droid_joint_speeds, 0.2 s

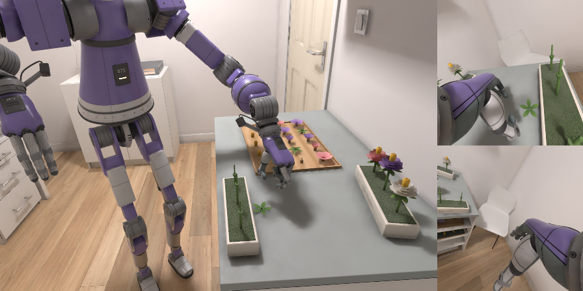R joints 0 96 -1 136 49 -53 63, 379 -302 273, 0 0 -100, 100 0 0, 96, tips 15 -12 123, 21 106 124, 4 106 125, -13 107 122. L joints 48 33 -43 74 44 -46 25, 564 183 67, -4 -23 -97, -100 8 2, 25, tips 16 -19 107, 16 -75 108, 7 -43 73, -10 -40 66. Torso joints 508. Base. Camera 994 -301 542, -72 52 -47, 61 79 -6

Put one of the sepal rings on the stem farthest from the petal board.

[0.01, 0.00, -0.01, 0.00, 0.00, 0.00, 0.00, 0.00, 0.000, 0.000, 0.000, 0.000, 0.000, 0.000, 0.000, 0.000, 0.000, 0.000, 0.000, 0.000, 0.07, -0.28, 0.00, -0.81, 1.25, 0.50, -1.18, 0.72, 0.000, 0.000, 0.000, 0.000, 0.000, 0.000, 0.000, 0.000, 0.000, 0.000, 0.000, 0.000, 0.000, 0.000, 0.000, 0.00]
